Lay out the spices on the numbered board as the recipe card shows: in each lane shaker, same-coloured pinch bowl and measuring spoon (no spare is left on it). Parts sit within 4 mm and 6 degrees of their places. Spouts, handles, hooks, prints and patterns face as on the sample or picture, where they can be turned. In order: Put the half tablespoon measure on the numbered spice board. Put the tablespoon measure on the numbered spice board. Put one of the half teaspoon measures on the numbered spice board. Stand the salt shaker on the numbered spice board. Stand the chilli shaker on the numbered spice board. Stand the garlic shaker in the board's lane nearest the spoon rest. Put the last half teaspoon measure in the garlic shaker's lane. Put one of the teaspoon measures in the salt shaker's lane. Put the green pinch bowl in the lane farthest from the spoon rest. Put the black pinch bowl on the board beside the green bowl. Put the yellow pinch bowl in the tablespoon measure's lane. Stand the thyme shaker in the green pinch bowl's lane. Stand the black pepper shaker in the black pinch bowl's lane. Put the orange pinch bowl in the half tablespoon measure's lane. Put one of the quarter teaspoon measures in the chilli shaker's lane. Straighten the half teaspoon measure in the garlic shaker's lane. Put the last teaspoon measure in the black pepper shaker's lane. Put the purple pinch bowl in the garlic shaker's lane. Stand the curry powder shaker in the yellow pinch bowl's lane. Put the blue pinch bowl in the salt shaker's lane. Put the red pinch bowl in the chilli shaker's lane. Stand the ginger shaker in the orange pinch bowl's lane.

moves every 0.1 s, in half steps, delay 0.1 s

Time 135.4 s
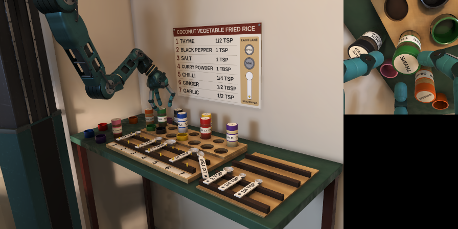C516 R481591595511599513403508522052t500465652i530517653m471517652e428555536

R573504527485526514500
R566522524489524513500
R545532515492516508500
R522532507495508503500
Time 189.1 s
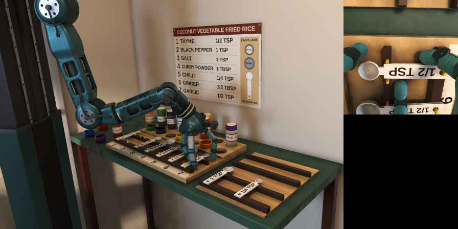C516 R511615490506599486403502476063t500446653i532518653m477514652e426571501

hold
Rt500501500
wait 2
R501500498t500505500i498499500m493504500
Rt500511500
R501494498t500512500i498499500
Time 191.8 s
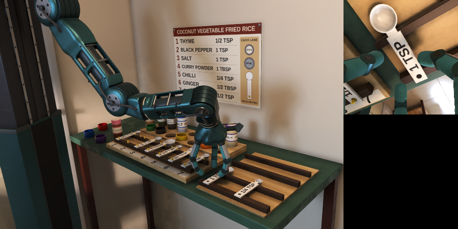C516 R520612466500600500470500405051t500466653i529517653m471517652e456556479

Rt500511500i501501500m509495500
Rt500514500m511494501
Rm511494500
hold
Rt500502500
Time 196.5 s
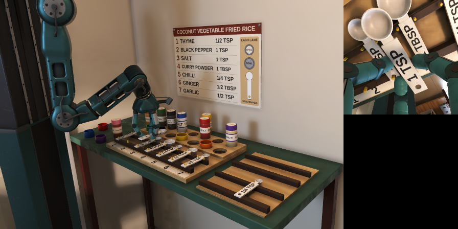C516 R466603532499600500469500405026t500480652i522513653m483510652e402572500

R440514573
R455522557
R474528536
R488530516
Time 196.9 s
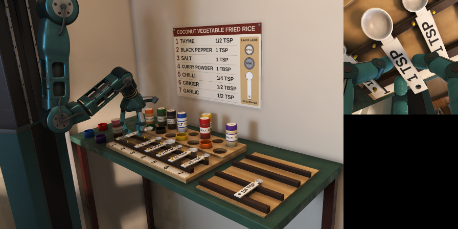C516 R452606548499600500469500405027t500480652i522513653m483510652e399571492

R497518505
hold
hold
R501508502498500499500
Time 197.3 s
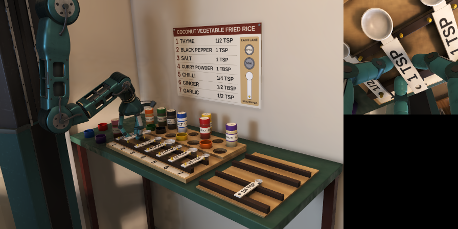C516 R451610550499600501469500405027t500480652i522513653m483510652e398571491

R501516504495500497500
R501518502
R500516500
R500512500
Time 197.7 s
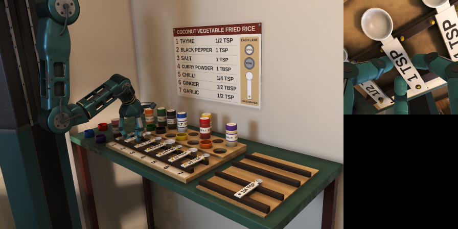C516 R451613550500600499469499405027t500480652i522513653m483510652e399571490

R500504500
hold
hold
Rt500500501i510506500m499500500
Ri511506499
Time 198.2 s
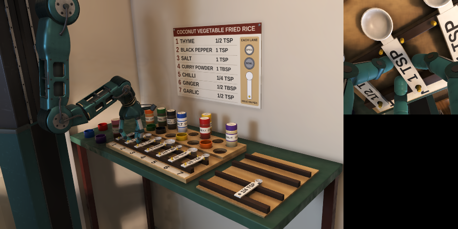C516 R451614550500600499469499405026t500480652i522513653m483510652e398571490

Ri510506498
Ri506503499
Ri501500501
Ri498499501
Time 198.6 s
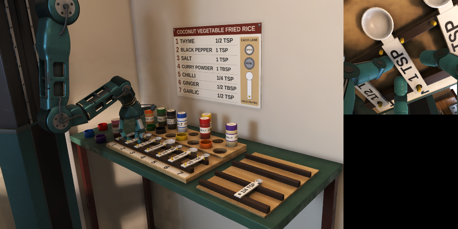C516 R451614550500600499469499405035t500480653i532519651m483510652e398571490

hold
hold
hold
R497500503t500491499i494497500m492504500
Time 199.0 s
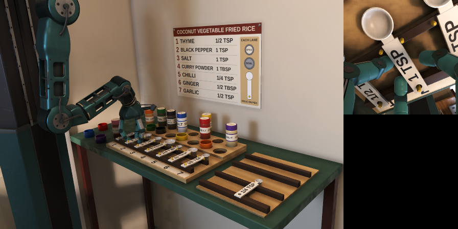C516 R451614550500600499469499405034t500480653i531518652m483510652e398571490

R495500505t500485499i499500500m487507500
R497496505t500482499i504503500m484509500
R499492502t500484501m482510501
R501484502t500483502m480511502
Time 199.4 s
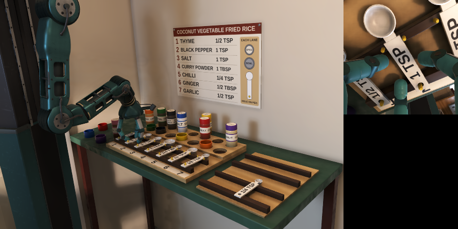C516 R450614551500600498469498405041t500473650i531518652m479512650e399571490

R501472502t500481503m477513503
R494470502500498500500t500483502m482511502
R483464506500494500500t500499500m499500500
R458464515500484500500t500505500m506496500
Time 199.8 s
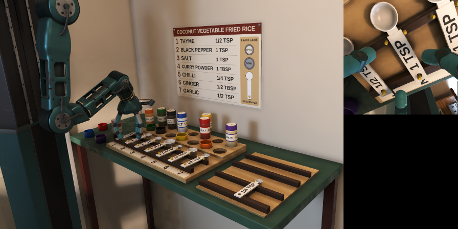C516 R449608551500600499470499405073t500454652i534520652m457525652e399571491

R430468524502476501500m508495500
R404476535502468501500
R390486547502460501500
R394500554502460501500t500501500
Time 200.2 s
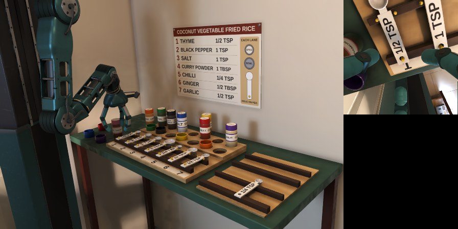C516 R432602558501600500490500400063t500460652i534520652m465520652e402571487

R406514560502464501500
R424528559501470502500
R442538554499476502500
R464540536499486502500
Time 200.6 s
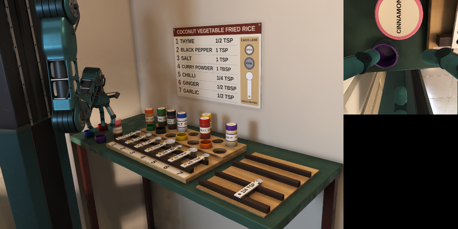C516 R413606570501600500516500401063t500461652i534520652m465520652e409572490

R482536519501494502500
R493522506
hold
R502500499
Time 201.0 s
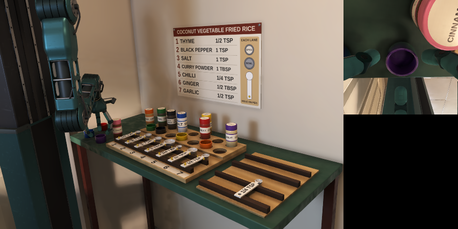C516 R410612574500600500520500402063t500461652i534520652m465520652e411572493

hold
hold
hold
R501512498500498500500t500505500i496498500m504498500
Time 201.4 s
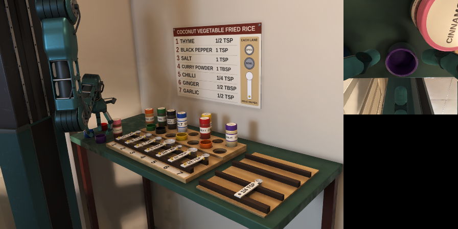C516 R410612574500600500520500402063t500461652i534520652m465520652e411572493

R501526498
R501528498t500505500i496498500m504498500
R500522500t500505500i496498500m504498500
R500512500t500505500i496498500m504498500
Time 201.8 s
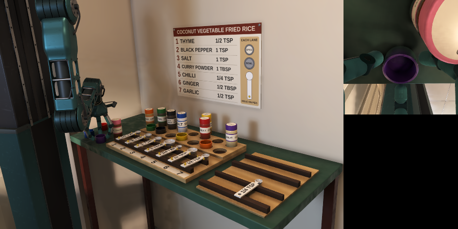C516 R410617574500600500521500402053t500466652i530517652m469518652e410572492

Rt500505500i496498500m504498500
Rt500505500i496498500m504498500
Rt500501500i499500500m504498500
Rt500501500m501500500
Rt500506497i492496497m507496497
Rt500512495i485491494m513492494
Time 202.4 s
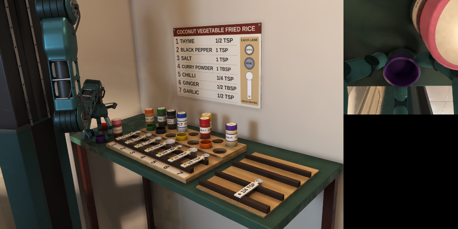C516 R410618574500600500521500402045t500470653i527516653m473515653e410572491

Rt500515494i481489492m518490492
R500496500
R503482495
R510466489499500498500
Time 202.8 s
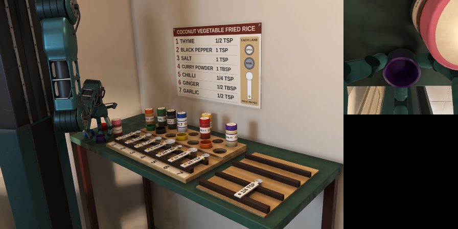C516 R410618574500600500521500402041t500472652i526515652m475514652e410572491

R526454475499502498500
R543448460499504498500
R559454450499506498500
R572462444499506498500
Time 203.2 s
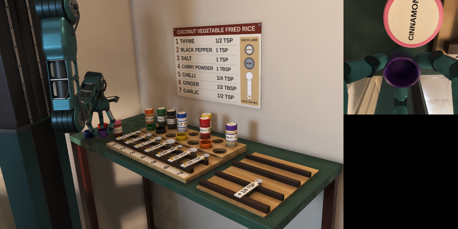C516 R416608568501600500520500402041t500472652i526515652m475514652e409572489

R586474443500508500500
R598488446500510500500
R608496447500510500500
R618498447498510499500
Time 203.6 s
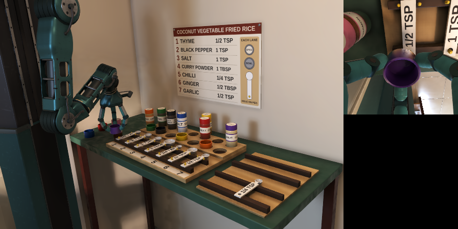C516 R434602556501600501514501401041t500472652i526515652m475514652e401571488

R622500446498510499500
R624500445498510501500
R626498443498512501500
R626496443498512501500
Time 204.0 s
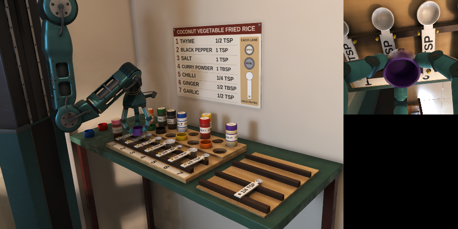C516 R459602544500600501506501400041t500472652i526515652m475514652e406572500

R622496446498512501500
R622496446498512499500
R622496446498512499500
R622496444500512500500
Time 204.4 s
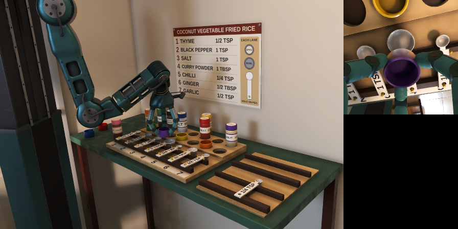C516 R486601532499600501497501400041t500472652i526515652m475514652e426571504

R622498444500512500500
R622500446498510499500
R613504450498510499500i483489492
R600510455499510498500i483488492
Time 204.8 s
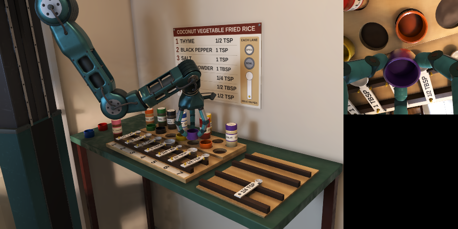C516 R513601520499600500489500401041t500472652i526515652m475514652e449564502

R578520465499508498500i483488492
R556528477499506498500i483488492
R534532489i483488492
R517530495i483488492
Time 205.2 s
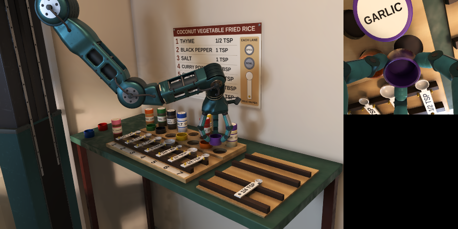C516 R530605512498600500483500402041t500472652i526515652m475514652e463555498

R506520498i483488492
R500506500499502498500i483488492
R500500500i483488492m516491494
Ri483488492
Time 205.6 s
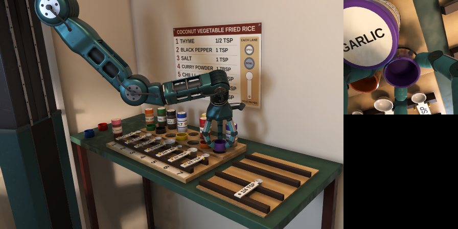C516 R533609511499600500482500402041t500472652i526515652m475514652e464554498

Ri483488492
R498504499i483488492m516491493
R495508497499500498500i483488492
R497510497i483488492
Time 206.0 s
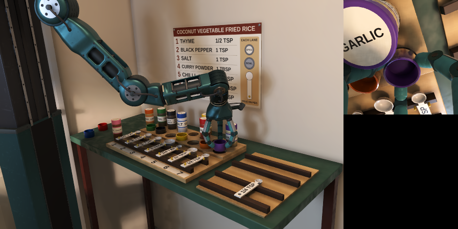C516 R533610511500600500481500402041t500472652i526515652m475515652e464554498

R498510499i483488492
R499510498i483488492
R500510500i483488492
R502510499i483488492
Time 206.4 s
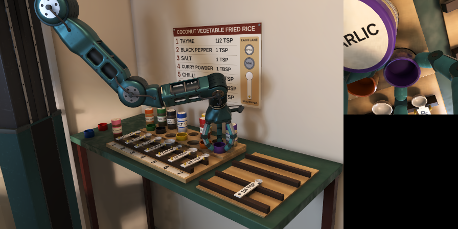C516 R532612510500600500482500402041t500472652i526515652m475514652e463555498

R500508500i483488492
Ri483488492
Ri483488492
Ri483487492
Ri484488493m515492494
Rt500506498i492494497m507496497
Rt500499500i500500501m500500501
R500500500i501500500m499500500
Rt500499500i501501500m499501500
R499490502t500498500i502501500m498501500
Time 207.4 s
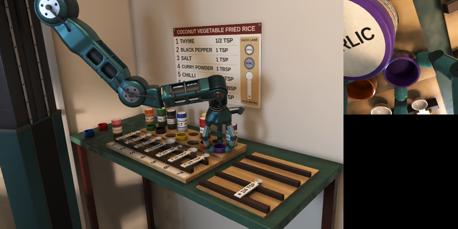C516 R532613510501600500481500402044t500470652i527516653m474515652e463555498

R497474505502496499500t500497500i503501500m497502500
R488452518503488495500t500490500i508504500m492504500
R474434536506478492500t500489500i509505500m491505500
R467428556509466487500i506504500
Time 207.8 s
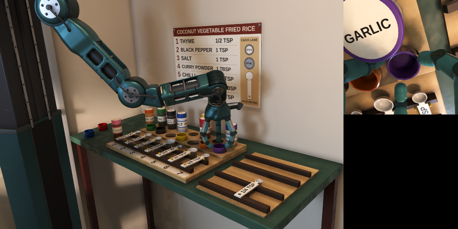C516 R531608512502600501485501401053t500466652i531518653m470517652e462556498

R467430571512458482500
R475442585511452480500
R486454599509446479500
R496466613506442476500
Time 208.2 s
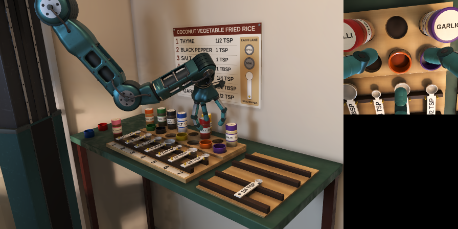C516 R525593527513599511516509402068t500458652i537521653m464521652e458559503

R502474621503438472500
R503484621501440471500
R501496614499442471500
R502506595499450473500
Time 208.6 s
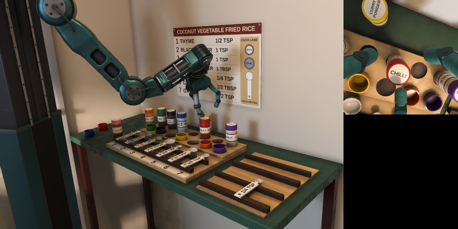C516 R525587553526594522559502419068t500458652i537521653m463521652e460556513

R503516574498460478500
R502524549498474484500
R501530527500486492500
R499524511501494498500
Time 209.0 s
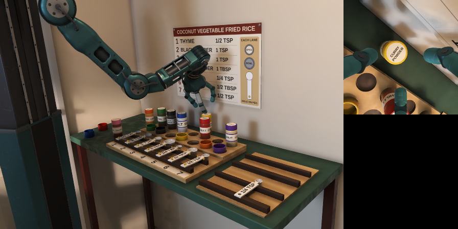C516 R526590570533590529580489441068t500458652i537521653m463521652e461554521

R501510502500498500500
hold
R500498500
Ri499500500
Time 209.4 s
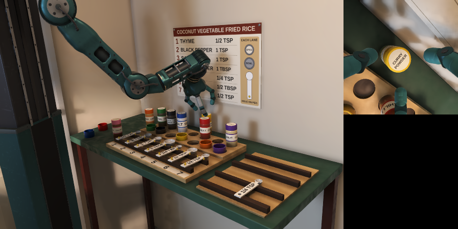C516 R526593572533589530582488443068t500458652i537521653m463521652e461554521

R502510501t500504500i496497500m504498500
R505526503501500498500
R507538504t500504500i496497500m504498500
R506546507t500504500i495497500m504498500
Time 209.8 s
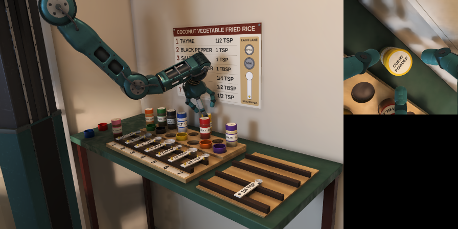C516 R526597572534589530582488443061t500461652i533519653m466520652e460554521

R506544507t500504500m504498500
R505534505t500504500i496497500m504498500
R503520503t500504500i496497500m504498500
R502508501t500504500i496498500m504498500
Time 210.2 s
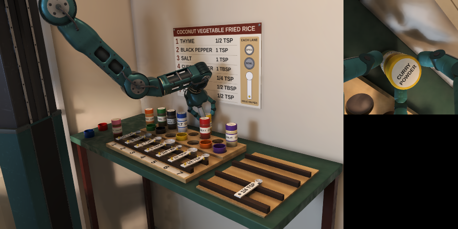C516 R528605573534589530581488443051t500466652i528516652m470517652e461554522

Rt500504500i496498500m504498500
Rt500504500i495497500m504498500
Rt500504500m504498500
Rt500500501i499499499m501500500
Rt500505498i492495496m507496497
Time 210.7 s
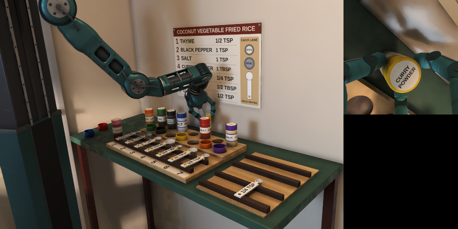C516 R528606573534589530581488443042t500470652i524514653m474515653e461554522

Rt500511496i485491493m514492494
Rt500514494i482490492m518490492
R498490499500502500500
R493472498501508502500
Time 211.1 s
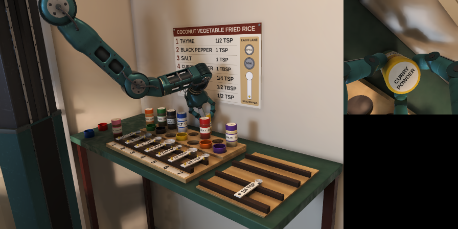C516 R528606573534589530581488443039t500471652i522513652m475514652e461554522

R488460495500522506500
R483458490497542511500
R478464485495558514500
R475474482495566514500
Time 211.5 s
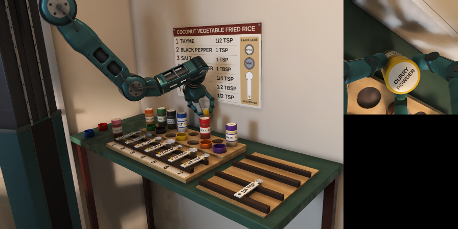C516 R526598572535591523571491430038t500471652i522513652m476514652e458556521

R476482479495570512500
R476486479496572507500
R476488477495572503500
R476490477494572500500
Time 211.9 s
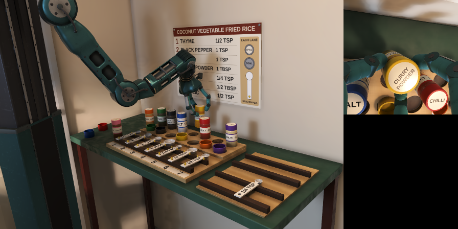C516 R520594567534594502527492404038t500471652i522513652m476514652e450561521

R476492477495572495500
R476494477494572491500
R476502479493566489500
R479512483495556487500
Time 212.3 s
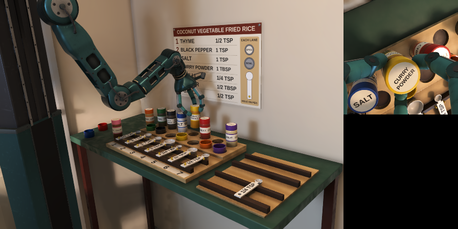C516 R515592561531593480473488404038t500471652i522513652m476514652e442564523

R486522487495540489500
R494528491496522493500
R497524495497510497500t500513495i485491493m516489492
Rm516489492
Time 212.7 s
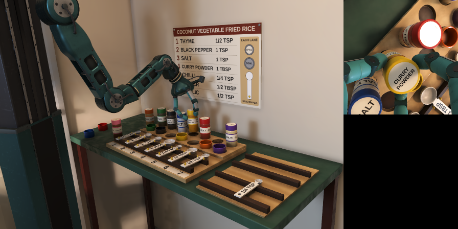C516 R512596558530590467444488418038t500471652i522513652m476514652e437566523

Rm516489492
Rm516489492
Rm516489492
R500502500505500503500m516489493
R500504500510500506500m516489493
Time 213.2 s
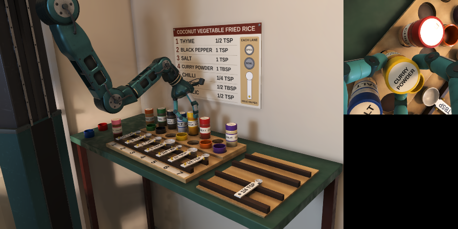C516 R512598558530589466443488418038t500471652i522513652m476514652e436566523

R501506498508500506500m516489493
R499508498m516489492
R500510500m516488492
R500512500i485491494m516488492
